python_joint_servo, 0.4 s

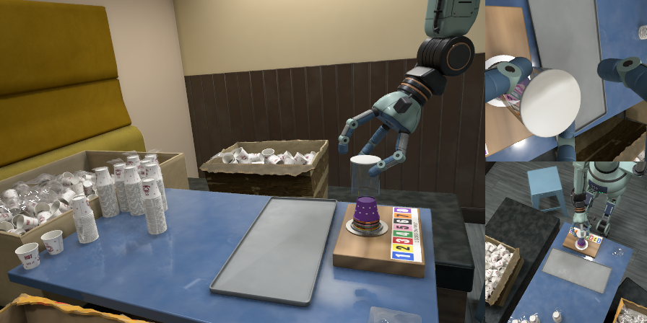R joints -1 32 134 -40 -39 65, 451 105 184, 55 41 -73, 81 -47 34, 65, tips 0 -41 147, 33 20 146, -36 21 147. Torso joints 259. Camera 284 823 419, 50 -81 -29, -86 -49 -10
arm.servo_j([-0.009, 0.560, 2.335, -0.698, -0.672, 1.133])
arm.gripper.move(0.065)
arm.move_thumb(0.000, -0.041, 0.147)
arm.move_index(0.033, 0.020, 0.146)
arm.move_middle(-0.036, 0.021, 0.147)
torso.move(0.259)

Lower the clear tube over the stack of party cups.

arm.servo_j([-0.015, 0.589, 2.338, -0.661, -0.698, 1.090])
arm.gripper.move(0.063)
arm.move_thumb(0.000, -0.040, 0.147)
arm.move_index(0.033, 0.019, 0.146)
arm.move_middle(-0.034, 0.019, 0.147)
